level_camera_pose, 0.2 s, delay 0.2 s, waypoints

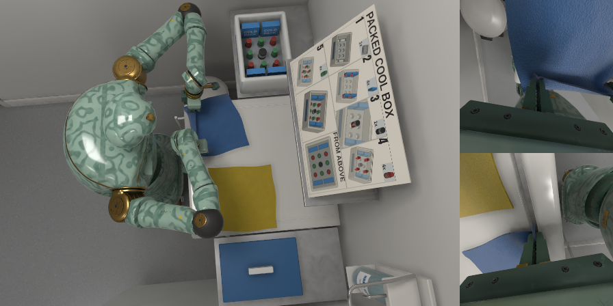R -126 1247 262, 12 99 1, -99 12 -9, 3. L -153 1236 443, -16 97 -18, 11 -16 -98, 4. Base. Camera 1277, 0 98 21, 100 0 0
R469812315512599501401512491003 L462809361484597482511484402004 B500500500

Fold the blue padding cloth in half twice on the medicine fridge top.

R466811315511599502401512491036 L462809361485597483511484402000
